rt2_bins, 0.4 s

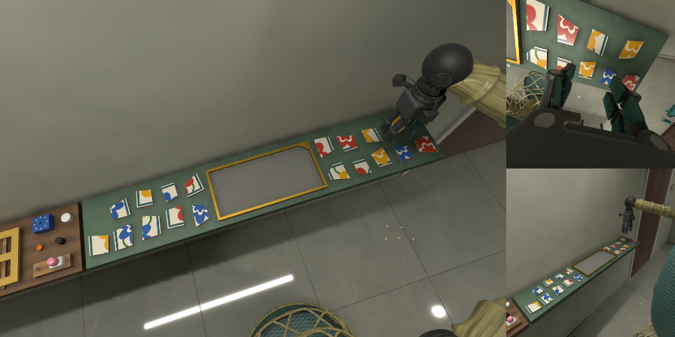R 571 -469 153, 0 0 -100, -11 -99 0, 60. Base. Camera 320 42 856, 39 -13 -91, -39 -92 -4

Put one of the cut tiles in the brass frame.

0 127 188 90 127 128 131 119 128 128 128
